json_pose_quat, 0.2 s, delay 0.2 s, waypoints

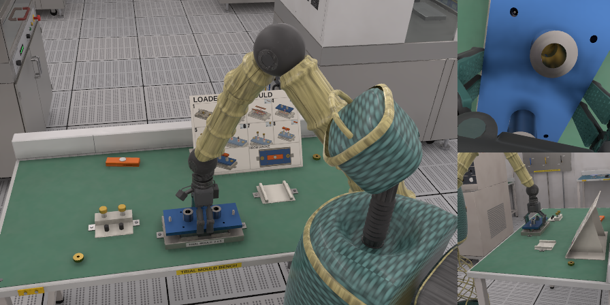R 645 -108 49, 1 0 -100, 81 -58 1, 110. Base. Camera -223 731 1122, 56 -61 -56, -73 -69 3
{"arm": {"position": [0.645, -0.108, 0.049], "rotation": [0.002, 0.889, 0.457, 0.005], "gripper": 0.110}, "base": [0.000, 0.000, 0.000]}

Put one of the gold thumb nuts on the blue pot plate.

{"arm": {"position": [0.645, -0.108, 0.059], "rotation": [0.001, 0.890, 0.457, 0.002], "gripper": 0.112}, "base": [0.000, 0.000, 0.001]}
